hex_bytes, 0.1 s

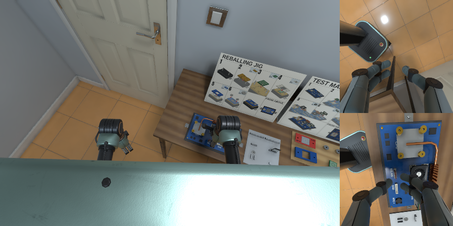R 223 787 236, 2 100 7, 38 -7 92, 16, tips 0 -17 145, 12 16 147, -12 16 147. L -224 790 199, -3 100 -3, -62 1 78, 24, tips 0 21 145, 12 -20 147, -12 -20 146. Base. Camera 872, 0 90 44, 100 0 0

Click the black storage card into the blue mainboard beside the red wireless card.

7EE8087EC800800800E08800800800800800800800800800800800800800800800CF4800800800800800800800800800800800800
